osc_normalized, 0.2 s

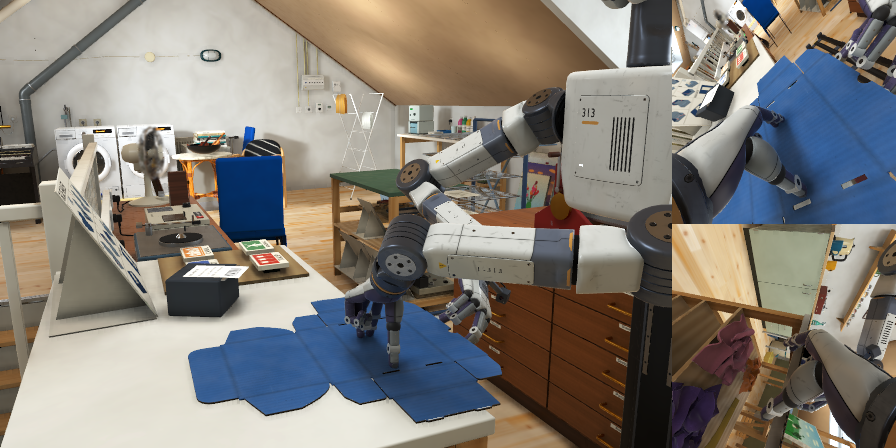R 440 -44 827, 82 -3 -57, 4 100 0, 96, tips 15 -12 123, 23 106 124, 6 106 125, -10 40 66, -21 39 60. L 597 11 865, 6 -3 -100, 4 100 -3, 96, tips 15 13 123, 24 -105 124, 7 -105 125, -10 -40 66, -21 -39 60. Base. Camera 969 810 1264, -35 -91 -22, -93 36 -3

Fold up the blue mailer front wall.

[0.002, -0.002, 0.000, 0.000, 0.000, 0.000, -1.00, 0.000, 0.000, 0.000, 0.000, 0.000, 0.000, 0.000, 0.000, 0.000, 0.000, 0.000, 0.000, 0.000, 0.000, 0.000, 0.000, 0.000, 0.000, 0.000, 0.000, 0.000, -1.00, 0.000, 0.000, 0.000, 0.000, 0.000, 0.000, 0.000, 0.000, 0.000, 0.000, 0.000, 0.000, 0.000, 0.000, 0.000, 0.000, 0.000, 0.000]
